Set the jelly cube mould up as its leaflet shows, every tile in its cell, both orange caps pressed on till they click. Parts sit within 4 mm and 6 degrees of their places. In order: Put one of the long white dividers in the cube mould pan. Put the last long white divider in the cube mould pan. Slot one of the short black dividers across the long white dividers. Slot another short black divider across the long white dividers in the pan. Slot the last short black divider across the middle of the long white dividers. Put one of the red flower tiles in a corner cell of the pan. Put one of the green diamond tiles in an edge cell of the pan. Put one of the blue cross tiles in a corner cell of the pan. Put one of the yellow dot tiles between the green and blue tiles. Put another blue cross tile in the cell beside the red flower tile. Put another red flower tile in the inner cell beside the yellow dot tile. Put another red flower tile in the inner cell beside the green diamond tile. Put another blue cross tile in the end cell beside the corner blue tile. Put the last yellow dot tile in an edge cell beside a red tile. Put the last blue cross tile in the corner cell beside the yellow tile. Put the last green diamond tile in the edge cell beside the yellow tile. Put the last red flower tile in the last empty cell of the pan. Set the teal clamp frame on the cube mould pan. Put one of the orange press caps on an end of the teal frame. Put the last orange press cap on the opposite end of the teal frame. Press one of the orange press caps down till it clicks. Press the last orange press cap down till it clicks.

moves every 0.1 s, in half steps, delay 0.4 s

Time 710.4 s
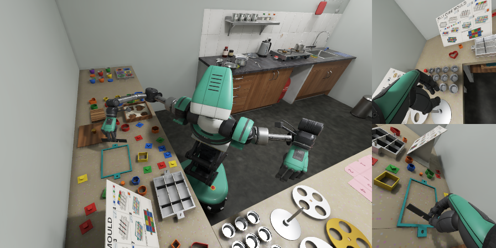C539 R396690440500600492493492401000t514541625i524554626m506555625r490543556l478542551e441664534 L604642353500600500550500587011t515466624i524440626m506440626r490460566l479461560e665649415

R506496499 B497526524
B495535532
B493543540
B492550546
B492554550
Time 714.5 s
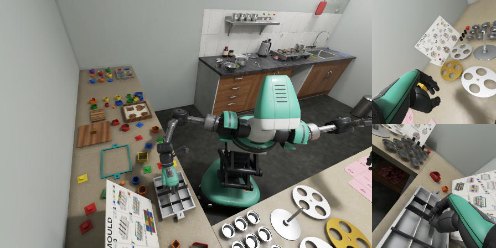C539 R493697363502600494529494405000t514541624i523553625m506554625r490543556l478542551e496664469 L719642370500600500510500600011t515466624i524440626m506440626r490460566l479461560e749649451

hold
R500506500
R502516500t501518493i497490496m499491496
R502522500
R500524500t501517494m499492496
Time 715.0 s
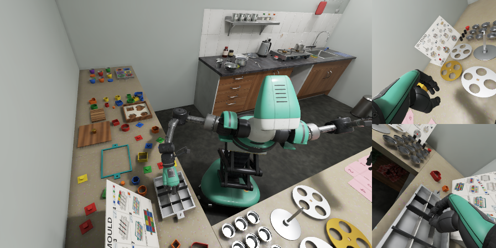C539 R493698363499600493529494405000t514541624i524553625m506554625r490543556l478542551e496664471 L719642369500600500510500600011t515466624i524440626m506440626r490460566l479461560e749649451

R500516500t501508497i499495498m500496498
Rt501500500i501500500m501500500
Rt500499500i501501500m500501500
Rt500499500i500502500m500502500
Rt500498500i500502500m500502500
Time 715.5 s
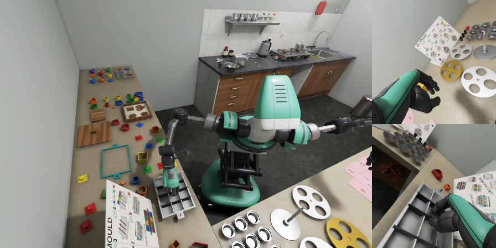C539 R493702363499600493529494405000t514541624i523553625m506554625r490543556l478542551e496664471 L719642369500600500510500600011t515466624i524440626m506440626r490460566l479461560e749649451

Rt500497500i500503500m500504500
Rt500495500i500505500m500505500r500498503l500499501
R500500500i500504500m500503500r500498506l501498505
Rm500501500r500499504l500498504
Rt501499500r500499503l501498506
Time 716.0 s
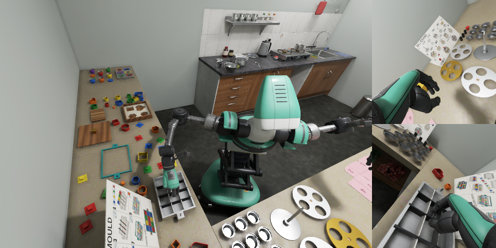C539 R494703363499600493529494405003t514538625i524555626m507556625r490543556l478542551e496664471 L719642370500600500510500600011t515466624i524440626m506440626r490460566l479461560e749649451

R500488500r500500502
R500472500l501500504
R500462500r500500502l500500502
R500460500r500500502
R500470502r500500502
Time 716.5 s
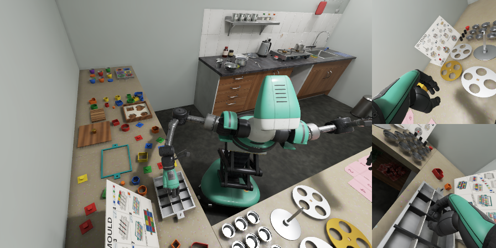C539 R494703363499600493529494405011t514534625i524560626m507560625r490541561l478540555e496664471 L719642370500600500510500600011t515466624i524440626m506440626r490460566l479461560e749649451

R500486502r500500502
R500496500r500500502
hold
hold
Rt500498500i500503501m500499499
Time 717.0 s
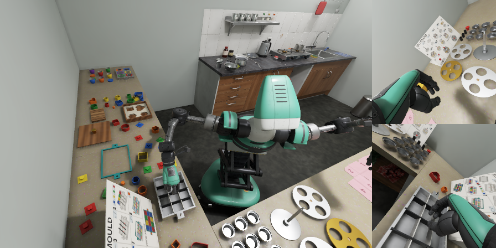C539 R494695363499600493529494405011t515534625i524560626m507560625r490541564l478539559e496664470 L719642370500600500510500600011t515466624i524440626m506440626r490460566l479461560e749649451

Rt500488502i499515503m499491492
Rt500472502i498530502m498482474
Rt500463500i495537499m499486460
Rt500466497i492531495m500492463
Rt500478496i494518496m501501475
Ri496507497m501501488
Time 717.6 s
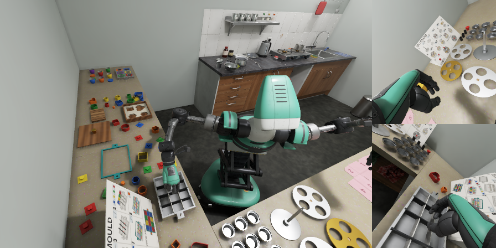C539 R494695363499600493529494405019t515528626i524569628m506555621r490541566l479539559e496664470 L719642370500600500510500600011t515466624i524440626m506440626r490460566l479461560e749649451

Rm501500495
Rm500500498
Rt500501500i499496501
R509500495t500506501i499487502
R520500486500498500500t500511501i500482502
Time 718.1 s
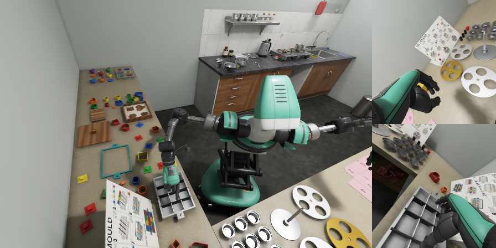C539 R494695363499600493529494405071t515489623i516605624m506544575r490541566l479539559e496664470 L719642370500600500510500600011t515466624i524440626m506440626r490460566l479461560e749649451

R539500470502496500500t500515501i500485501
R561498456504494500500t500513500i500488500
R576500446504492500500t500512500i500489500
R583500443504492500500t500513500i500489500
R585500441504492500500t500513500i500488500
R583500441502490500500t500511500i500495500
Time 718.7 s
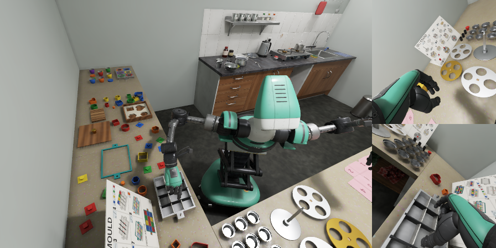C539 R498695360499600494531494405053t515498624i515589626m506544574r490541566l479539559e495664467 L719642370500600500510500600011t515466624i524440626m506440626r490460566l479461560e749649451

R581500444502490500500t500509500i500495500
R576498448502492498500t500501500i500495499e510494425
R561498458502494498500t500498500i500498500e510490443
R539498472t500502500i500499500
R520500486500498500500t500506499i500495499r500500499
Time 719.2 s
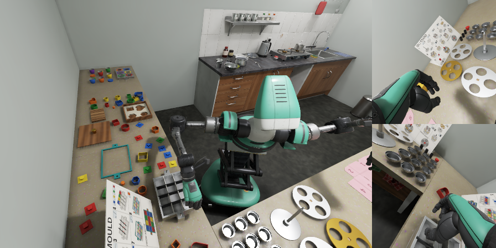C539 R520695344499600498538498408026t515517624i515573626m506544574r490541566l479539559e494664448 L719642370500600500510500600011t515466624i524440626m506440626r490460566l479461560e749649451

Rt500501500i500499500r500499500
R500500500t500501500i500499500
Ri500502500r500500501
Rt500501500
B499497496
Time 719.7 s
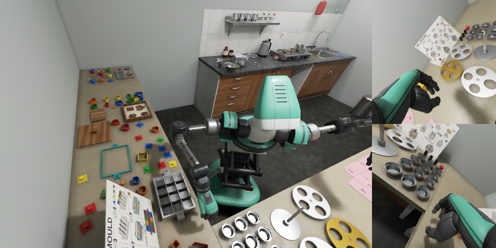C539 R535695335500600500543500410020t515522624i515570625m506544574r490541566l479539559e497662434 L719642369500600500510500600011t515466624i524440626m506440626r490460566l479461560e749649451

B496491486
B491482473
B487474461
B483467450
B480461441
B477457434
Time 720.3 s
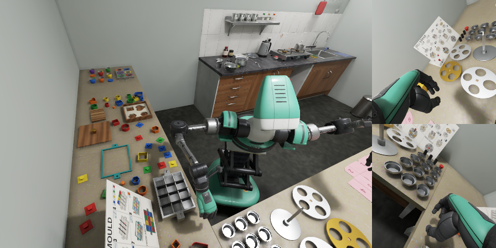C539 R531695337500600500542500409019t515523624i516570625m506544574r490540566l479539559e494662437 L716643368499600500512500599011t515466624i524440626m506440626r490460566l479461560e747649449

B476454429
B475452426
B474452426
B475454429
B477457433
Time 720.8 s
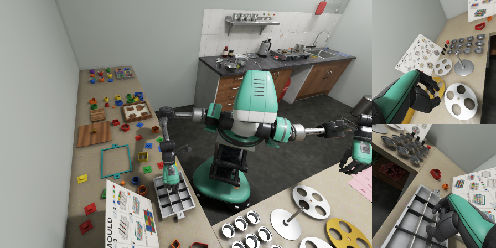C539 R488695370500600500523500403019t515523624i516570625m506544574r490540566l479539559e473662476 L676642365500600501531500595011t515466624i524440626m506440626r490460566l479461560e722649438

B480461440
B483466448
B486473458
B490480470
B495489483
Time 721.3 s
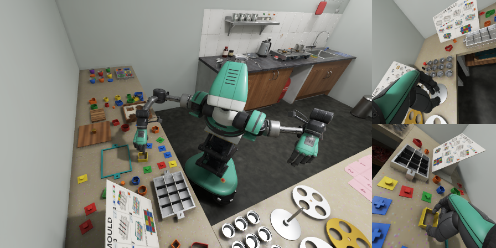C539 R443695430500600500496500400019t515523624i516570625m506544574r490540566l479539559e456662535 L621642374500600500556500583011t515466624i524440626m506440626r490460566l479461560e686649431

hold
hold
hold
hold
hold
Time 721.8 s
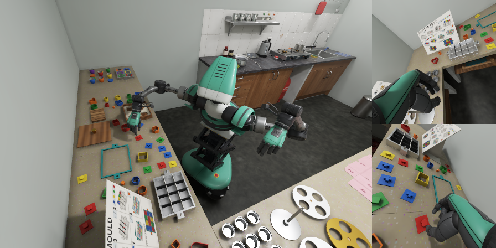C539 R426695465500600499482499402019t515523624i516570625m506544574r490540566l479539559e454662567 L595642384500600500567500574011t515466624i524440626m506440626r490460566l479461560e667649431

hold
hold
hold
L498500498
L495506493502498502500
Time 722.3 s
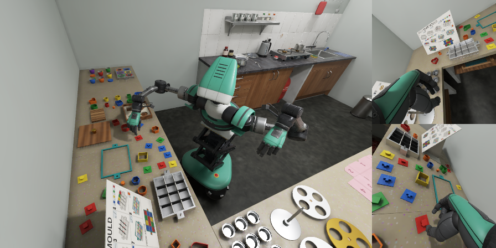C539 R426695464500600500481500402019t515523624i516570625m506544574r490540566l479539559e454662566 L595642383500600500567500574011t515466624i524440626m506440626r490460566l479461560e667649431

L487514487506496505500e492514481
L478524477510494505500e484524464
L465534468511494505500e475524455
L452542463513492506500e467528448
L438550463513492506500e458536439
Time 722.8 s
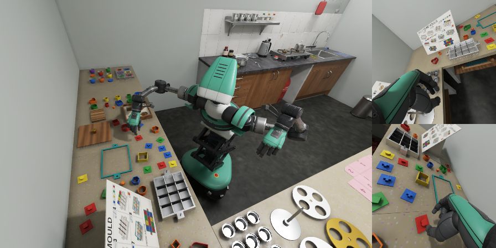C539 R426695464500600500481500402019t515523624i516570625m506544574r490540566l479539559e454662566 L595643382499600501566500575011t515466624i524440626m506440626r490460566l479461560e667650431

L424554463514490504500
L409558468514490502500
L394562476514490500500e429532436
L381562487510490497500e418528441
L371558500505492494500e404520443
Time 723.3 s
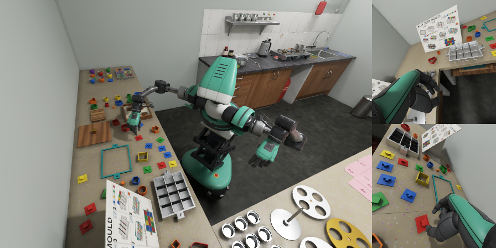C539 R426695464500600500481500402019t515523624i516570625m506544574r490540566l479539559e454662566 L584653374493599512561494579011t515466624i524440626m506440626r490460566l479461560e660658418

L366556513503492494500e397516450
L363550523497492494500e396510460
L367544536493494493500e393504470
L374538545489496493500e396498480
L382532549485496494500e399494489
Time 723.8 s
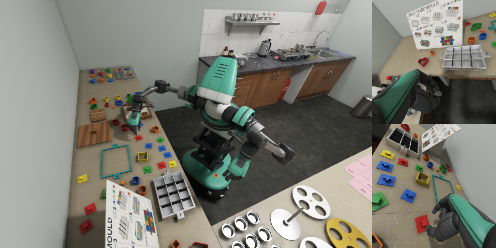C539 R426695464500600500481500402019t515523624i516570625m506544574r490540566l479539559e454662566 L554670369494597523554484583011t515466624i524440626m506440626r490460566l479461560e637666400

L394526553482496496500e408492496
L410522552482498498500e417490501
L424514548482500500500e431490505
L439510542484500500500e443490508
L454508533488500501500e457490507
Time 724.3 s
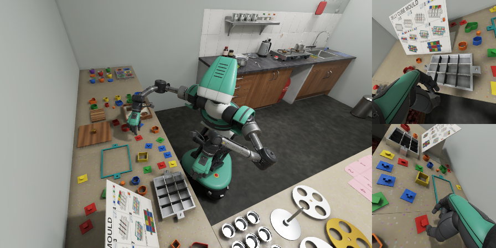C539 R426695464500600500481500402019t515523624i516570625m506544574r490540566l479539559e454662567 L518681379499599517549486586011t515466624i524440626m506440626r490460566l479461560e608666393

L469504523492500501500
L485504512496500502500
hold
hold
L502498502
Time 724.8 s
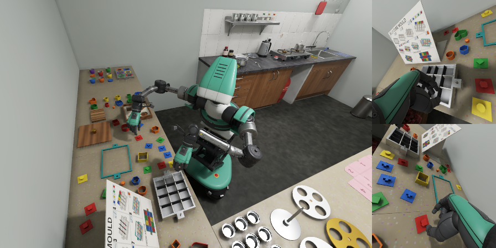C539 R426695464500600500481500402019t515523624i516570625m506544574r490540566l479539559e454662566 L498686390501600502548498588011t515466624i524440626m506440626r490460566l479461560e590663394

Lt500502501i500497501m500501499
Lt500513503i499485503m499509492
Lt500529502i498470502m499518473
Lt500536499i495463498m499516458
Lt500534496i492469495m501508462
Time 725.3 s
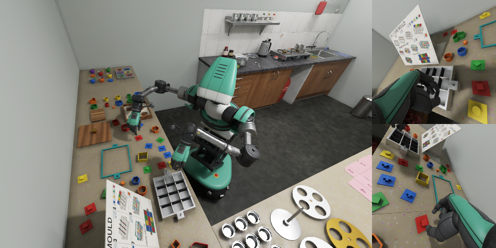C539 R426695464500600500481500402019t515523624i516570625m506544574r490540566l479539559e454663566 L496686392500600500548500588011t515466624i524440626m506440626r490460566l479461560e588664394

Lt500522496i494482495m501499475
Li495493498
Li498498499
hold
hold
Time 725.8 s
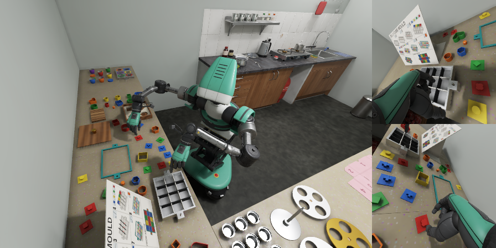C539 R426695464500600500481500402019t515523624i516570625m506544574r490540566l479539559e454663566 L496686392500600500548500588056t515501625i520401626m505459585r490460566l479461560e588664394

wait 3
R504510504
R505522507500502500500
R505538507 L500500500
R502546502
R500542502
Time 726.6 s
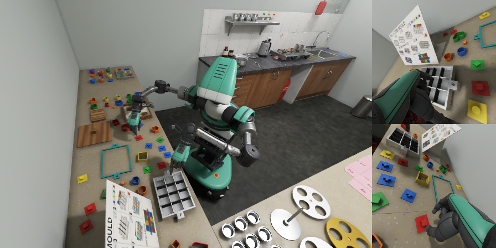C539 R426695464500600500482500402019t515523624i516570625m506544574r490540566l479539559e454663566 L496686392500600500548500588072t515512623i515394623m506456574r490460566l479461560e588664394

R502528500
R502512500
hold
hold
R500500500t500502500i499499500
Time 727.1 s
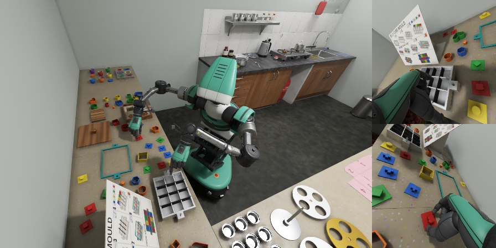C539 R427705465500600500481500402019t515523624i516570625m506544574r490540566l479539559e455665569 L496686392500600500548500588072t515512623i515394623m506456574r490460566l479461560e588664394

Rt500505500i499497500
hold
Rt500504500i500496500
Rt500504500i500496500
Ri500496500
Rt500504500i500496500
Rt500504500i500496500
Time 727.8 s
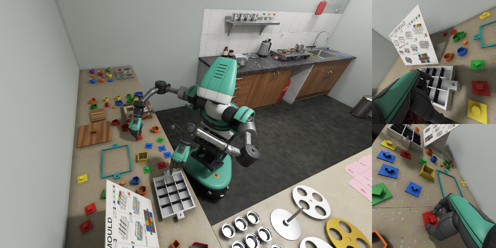C539 R427706465500600500481500402014t515527624i515568625m506544574r490540566l479539559e455665569 L496686392500600500548500588072t515512623i515394623m506456574r490460566l479461560e588664394

Rt500501500i500499500
Rt500504498i501495498m500500499r500500498l500500499
R500496502t500507498i501492498m500500497r500500497l501500497 L498498500t500492502i500509502
R500482500 L488500503t500487502i500515502
R502462500t501509498i501492498m500500497r500500497 L473504507t500484501i500517501
R512444499500508500500m500500497r500500497l501501497 L451510511t500488500i500513500
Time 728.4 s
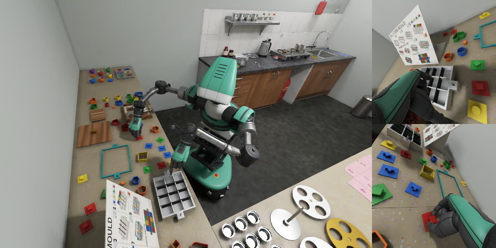C539 R427706465500600500481500402008t515530625i515564626m506544574r490540566l479539559e455665569 L496686392500600500548500588072t515512623i515394623m506456574r490460566l479461560e588664394

R526436497500516500500t501509498i501492498m500500497 L430512514t500491500i500512500
R545454495500524500500t501510497i501491497m500500497r500500497 L416514517t500489500i500513500
R555480494502530500500t501511497i501490497m500500497r500500497l500500498 L407516518t500487500i500513500e421492540
R547494495500526500500t501511497m500500497l500500498 L405516520498500502500i500512500e418490547
R531498495500516500500m500500497r500501497 L407516520t500491500i500505500e422494554
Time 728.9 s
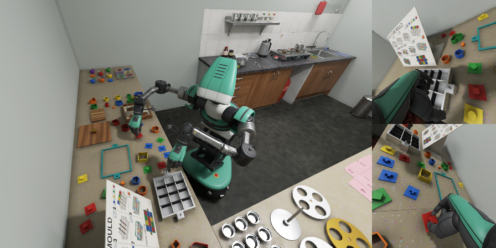C539 R428699465500600500478500402007t515531624i516563625m506544570r490540562l479539556e455664569 L490687393500600501548499588047t515496625i515412625m506456574r490460566l479461560e582664396

R514502500500508500500m500500497l500501499 L413526519t500491500i500505500e427500556
L422534514t500499499i500504499l500500499
Rm500501498r499501499l500501499 L445534510t501495499i501510499m500500497r500499498l500500498
L467528506t500497500i500501500m500499500r500499500l500499500
L488516503t500496500i500501500m500500501l501500500
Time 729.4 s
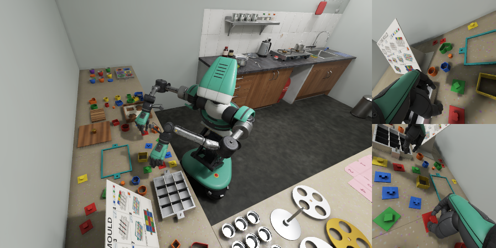C539 R439693463500600500458500409007t515531624i515563625m506544565r491540558l479540552e455662569 L466692398501600501548499588024t515482625i515429625m506457574r490460566l479461560e560662408

Rr500501499l500501499 L498504500t500501501i499496501m500500502r500500501l500500501
L500498500500500502500t500499500
hold
Lt500499500
hold
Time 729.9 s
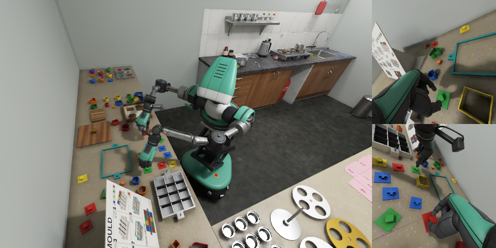C539 R440693463500600500457500410007t515531624i515563625m506545563r490542557l479541551e455662569 L452700400501600500548500588015t515475624i516434625m506456574r490459566l479461559e549664418

L504508500
L506522503
L506534503
L504536500
L502528500
L500512502
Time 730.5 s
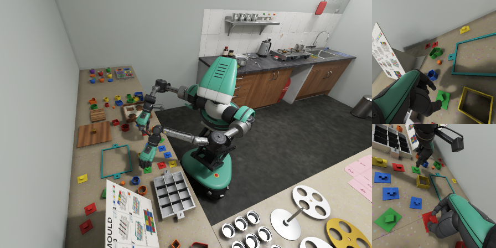C539 R440693463500600500457500410007t515531624i515563625m506545563r490542556l478542551e455662569 L453700400500600500548500588016t515475625i515432626m506457574r490459566l478461560e550664418

hold
hold
Lt500495500i500507500
hold
Lt500495500i501507500
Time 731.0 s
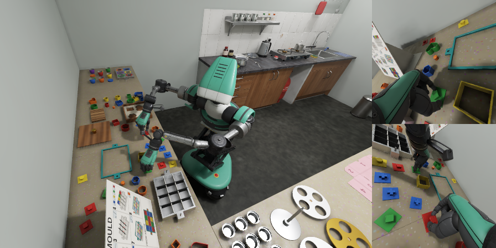C539 R440693463500600500457500410007t515531624i515563625m506545563r490542556l478542551e455662569 L453708400500600500548500588016t515475625i515432626m506457574r490459566l478461560e551668416

Lt500495500i501507500
Lt500495500i501507500
Lt500498499i500504499
Lt500494498i501508497m500500498r500500499l501500499
Lt501489496i502511495m500500497r500500497l501500497
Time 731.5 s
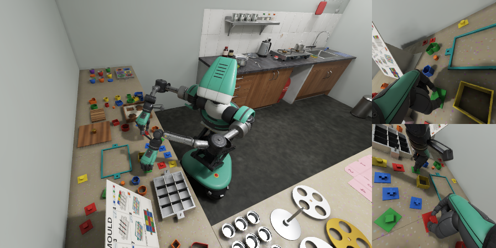C539 R440693463500600500457500410007t515531624i515563625m506545563r490542556l478542551e455662569 L453708400500600500548500588008t515470625i515438626m506457574r490459566l478461560e551668416

L500490500t501487496i502511496
L502472500t501486496i502512496m500500497r500500497
L507450491m500500497r500500497l501500497
R502498500 L519432476t501488497m500500497e514464485
L535436456500498500500m500500497r500500497
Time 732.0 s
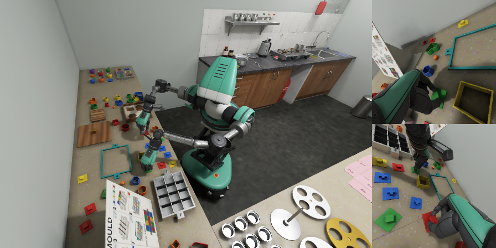C539 R440693463500600500457500410007t515531624i515563625m506545563r490542556l478542551e455662569 L453708401500600500548500588006t515469624i516441625m506456572r490459564l479461558e551668416

L552460431500496500500m500500497r500500497l500500498
L562484414500494500500
L564496410502494500500m500500497r500499497l500499498
L564504412502496500500e559504458
L562510414500496500500
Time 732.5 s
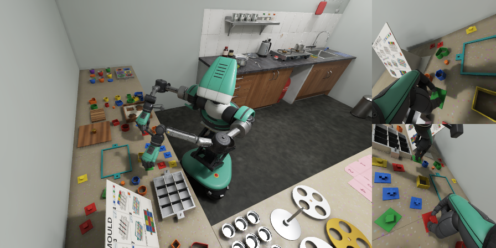C539 R440693463500600500457500410007t515531624i515563625m506545563r490542556l478542551e455662569 L459694393500600500547500588005t515469624i516441626m506456568r490460560l479461554e554662413

L552516429500496500500m500499498r499499499l500499499
L537522452
L521520474500498500500
Lm500500499r500499499l500499499
L502500498
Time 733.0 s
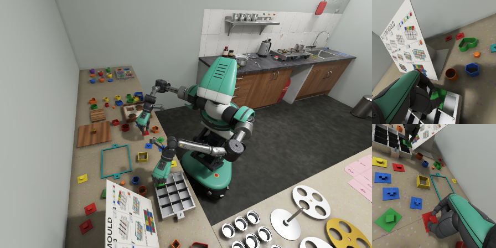C539 R440693463500600500457500410007t515531624i515563625m506545563r490542556l478542551e455662569 L476694370499600500543500590005t515469624i516441626m507456565r490459557l479460552e569663402

L500498500
hold
L498502500498498500500
L496504502498496502500
L496506502498494504500
L498506500
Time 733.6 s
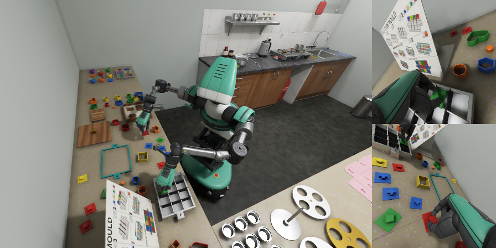C539 R440693463500600500457500410007t515531624i515563625m506545563r490542556l478542551e455662569 L480698365499600501542500591006t515469624i516441626m507455563r490458556l478458551e574666399

Rt502511497r500501500 L500506500
L502508500
L502510500
L500512502
L500512502
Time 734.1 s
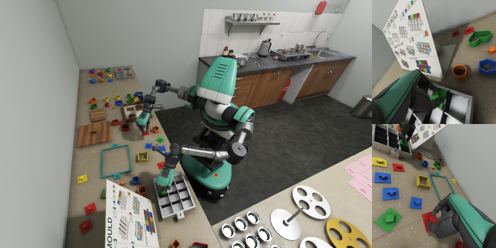C539 R440693463500600500457500410007t515531624i515563625m506545563r490542556l478542551e455662569 L479699364498600499539502592006t515469624i516441626m507455563r490458556l478458551e573666400

L500510500
L502510500
L502510500
L500508500
hold
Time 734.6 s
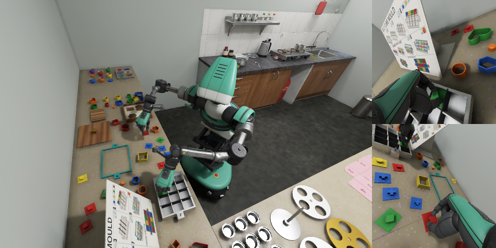C539 R440693463500600500457500410007t516531624i515563625m506545563r490543556l478542551e455662569 L479702365498600499539502592006t515469624i516441626m507455563r490458556l478458551e574668399

Lt503487496r500499500
hold
hold
Lt501494498i501506498
Lt499500500i500501500r500501500
